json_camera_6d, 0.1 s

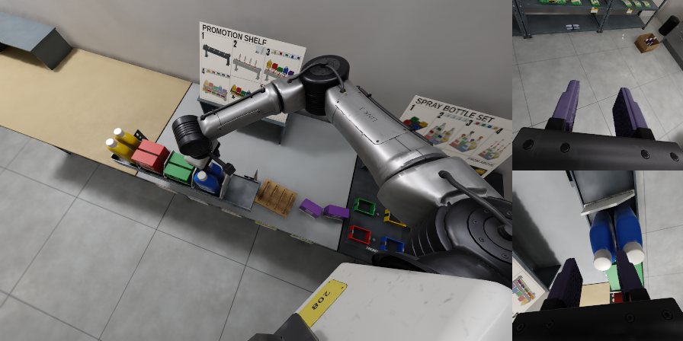R -147 -32 659, 4 29 96, -44 87 -24, 44. L -560 717 277, -71 66 24, -64 -75 15, 44. Base. Head -40 69. Camera 1801, 0 -36 -93
{"right": {"position": [-0.147, -0.032, 0.659], "rotation": [0.897, 0.410, -0.163, -0.439, 0.865, -0.241], "gripper": 0.044}, "left": {"position": [-0.560, 0.717, 0.277], "rotation": [-0.281, 0.046, -0.959, -0.643, -0.750, 0.153], "gripper": 0.044}, "base": [0.000, 0.000, 0.000], "head": [-0.701, 1.200]}

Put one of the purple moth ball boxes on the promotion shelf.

{"right": {"position": [-0.116, -0.067, 0.673], "rotation": [0.822, 0.527, -0.213, -0.567, 0.794, -0.221], "gripper": 0.044}, "left": {"position": [-0.560, 0.717, 0.277], "rotation": [-0.281, 0.045, -0.959, -0.644, -0.750, 0.153], "gripper": 0.044}, "base": [0.000, 0.000, 0.000], "head": [-0.700, 1.200]}
